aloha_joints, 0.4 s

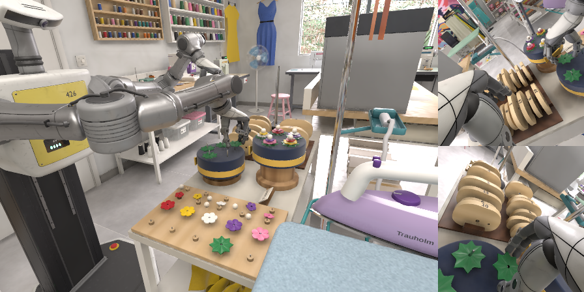R joints 91 7 -67 63 -104 58 -163, 575 291 133, 0 0 -100, 52 85 -1, 47, tips 13 19 134, 26 81 135, 7 82 136, -11 46 61. L joints -10 78 50 114 -94 96 -167, 402 502 270, 0 0 -100, -100 0 0, 104, tips 9 10 133, 25 -112 135, 6 -113 135, -11 -113 131. Torso joints 581. Base. Camera 831 -468 452, -36 85 -38, 93 37 -5
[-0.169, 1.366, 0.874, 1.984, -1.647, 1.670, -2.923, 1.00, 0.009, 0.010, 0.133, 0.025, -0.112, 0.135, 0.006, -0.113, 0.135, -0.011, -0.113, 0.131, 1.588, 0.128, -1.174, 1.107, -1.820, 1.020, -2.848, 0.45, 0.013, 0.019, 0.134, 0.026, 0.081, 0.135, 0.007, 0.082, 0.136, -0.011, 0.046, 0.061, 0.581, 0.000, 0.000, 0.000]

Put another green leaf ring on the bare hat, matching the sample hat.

[-0.169, 1.366, 0.874, 1.983, -1.647, 1.670, -2.923, 1.00, 0.009, 0.010, 0.133, 0.025, -0.112, 0.135, 0.006, -0.113, 0.135, -0.011, -0.113, 0.131, 1.574, 0.125, -1.185, 1.109, -1.831, 1.006, -2.844, 0.31, 0.010, 0.032, 0.132, 0.025, 0.075, 0.135, 0.007, 0.074, 0.133, -0.011, 0.046, 0.060, 0.581, 0.000, 0.000, 0.000]
